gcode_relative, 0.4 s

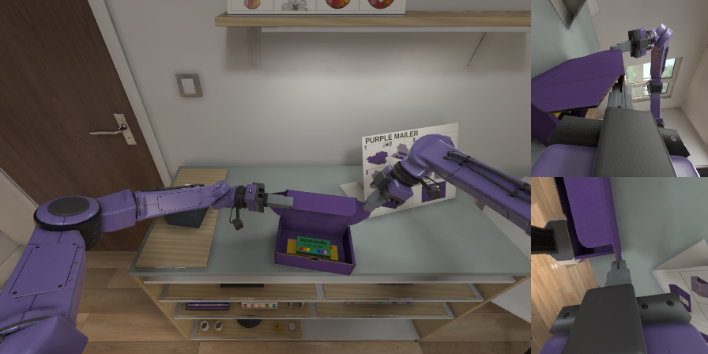R 622 -167 989, -3 38 -93, 100 9 0, 2. L 565 60 1002, 9 -100 0, -36 -3 93, 2. Base. Head 14 41. Camera 133 21 1467, 74 19 -65, 24 -97 0

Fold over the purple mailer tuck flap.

T1 G91 G1 X-0.1 Y0.2 Z0.4 A0.0 B0.0 C0.0 S0.0
T2 G91 G1 X1.3 Y-0.5 Z-1.8 A0.4 B-3.0 C0.0 S0.3
